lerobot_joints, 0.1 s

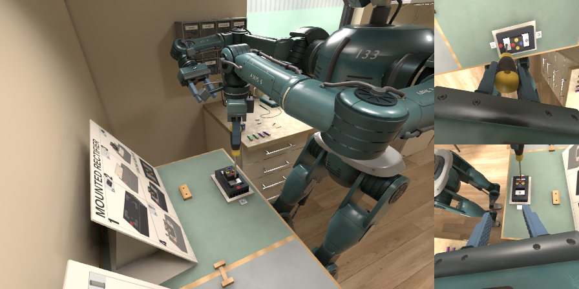R joints 112 72 -112 94 -36 85 -87, 406 -285 265, -19 70 -68, 97 26 -1, 54. L joints 91 6 -81 91 91 -99 -120, 407 -53 220, 1 0 -100, -43 -90 0, 32. Torso joints 420. Base. Camera 647 416 528, -31 -79 -54, -92 39 -5
{"right_j1.pos": 112.5, "right_j2.pos": 71.8, "right_j3.pos": -112.3, "right_j4.pos": 93.7, "right_j5.pos": -36.4, "right_j6.pos": 85.5, "right_j7.pos": -86.5, "right_grip.pos": 49, "left_j1.pos": 90.6, "left_j2.pos": 6.0, "left_j3.pos": -81.1, "left_j4.pos": 91.0, "left_j5.pos": 90.5, "left_j6.pos": -98.6, "left_j7.pos": -120.2, "left_grip.pos": 29, "t1.pos": 419.6, "forward.pos": 0.0, "left.pos": 0.0, "turn_left.pos": 0.0}

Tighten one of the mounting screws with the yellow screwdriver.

{"right_j1.pos": 112.5, "right_j2.pos": 71.8, "right_j3.pos": -112.3, "right_j4.pos": 93.7, "right_j5.pos": -36.4, "right_j6.pos": 85.5, "right_j7.pos": -86.5, "right_grip.pos": 49, "left_j1.pos": 91.3, "left_j2.pos": 5.9, "left_j3.pos": -81.7, "left_j4.pos": 90.9, "left_j5.pos": 91.0, "left_j6.pos": -98.3, "left_j7.pos": -93.1, "left_grip.pos": 1, "t1.pos": 419.3, "forward.pos": -0.1, "left.pos": 0.1, "turn_left.pos": 0.0}
